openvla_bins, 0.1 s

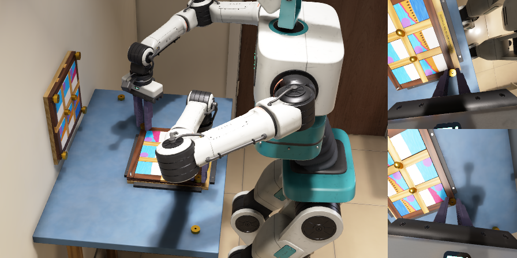R -160 -16 1946, -1 80 61, -81 -36 46, 24. L 14 136 1747, -1 80 60, 96 18 -21, 22. Base. Camera 1207, 1 -80 -60

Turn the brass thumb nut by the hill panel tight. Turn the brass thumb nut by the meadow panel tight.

128 128 128 128 163 155 19 128 128 128 128 163 154 19 128 128 128
